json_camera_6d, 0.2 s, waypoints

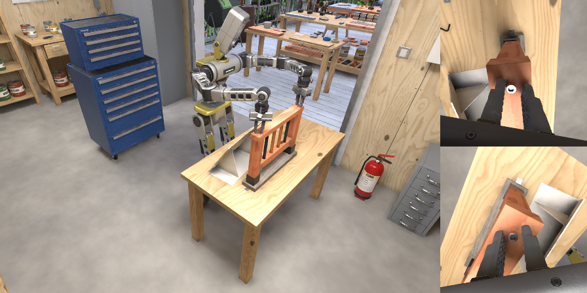R 202 -81 1401, -2 81 59, -100 -2 0, 22. L 488 -263 1653, -1 80 60, 50 52 -69, 22. Base. Camera 1860, 2 -80 -59
{"right": {"position": [0.202, -0.081, 1.401], "rotation": [-0.011, 0.589, -0.808, -1.000, -0.024, -0.004], "gripper": 0.022}, "left": {"position": [0.488, -0.263, 1.653], "rotation": [0.866, -0.290, 0.408, 0.500, 0.521, -0.692], "gripper": 0.022}, "base": [0.000, 0.000, 0.000]}

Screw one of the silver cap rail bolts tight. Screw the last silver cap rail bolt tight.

{"right": {"position": [0.202, -0.081, 1.401], "rotation": [0.452, 0.540, -0.710, -0.892, 0.249, -0.378], "gripper": 0.022}, "left": {"position": [0.487, -0.262, 1.652], "rotation": [0.537, -0.499, 0.680, 0.843, 0.331, -0.423], "gripper": 0.022}, "base": [0.000, 0.000, 0.000]}
